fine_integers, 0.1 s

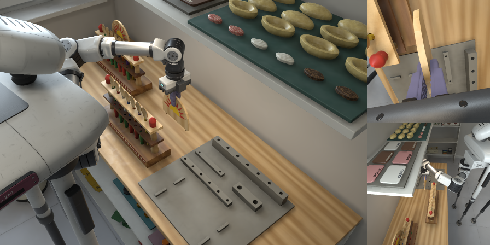R 662 -8 260, 0 0 -100, 98 -20 0, 8. Base. Camera -81 -675 1101, 55 47 -69, 65 -76 0
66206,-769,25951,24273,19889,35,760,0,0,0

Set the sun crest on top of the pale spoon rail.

65404,4937,27962,24345,19801,33,48,-16,4,0
